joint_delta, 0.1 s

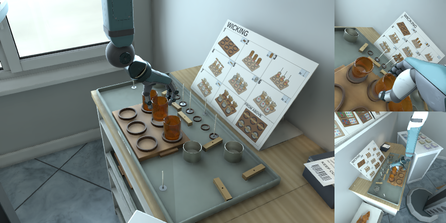R joints -20 73 109 -41 0, 504 182 100, 3 1 -100, 94 35 3, 47, tips 15 15 124, 21 76 126, 4 77 126. Torso joints 936. Camera 426 -598 627, 11 81 -58, 99 -13 0

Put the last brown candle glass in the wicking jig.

R500505496497503485t501513499i500492499m500495499
